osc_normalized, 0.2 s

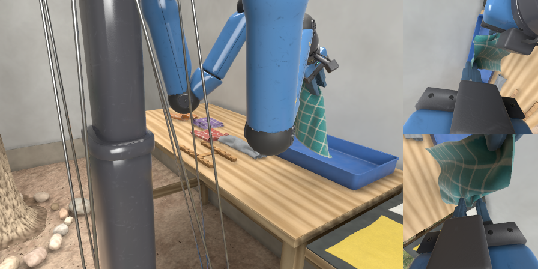R 495 -22 328, 66 13 -74, 75 -5 66, 25. L 484 71 407, 75 -15 -64, -66 -7 -75, 2. Base. Camera -290 -582 478, 52 79 -32, 84 -54 1

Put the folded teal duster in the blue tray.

[0.000, 0.000, 0.000, 0.000, 0.000, 0.000, 0.40, 0.000, 0.000, 0.000, 0.000, 0.000, 0.000, 0.92, 0.000, 0.000, 0.000]
